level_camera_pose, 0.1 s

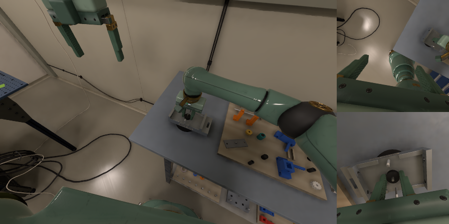R 91 455 340, 1 100 1, -90 0 44, 29. L -186 157 324, 0 100 0, 98 0 -19, 110. Base. Camera 514, 0 78 62, 100 0 0
R523614335501600501410500544029 L454539331500600500598500481110 B500500500

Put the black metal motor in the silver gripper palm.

R523614335501600501410500544043
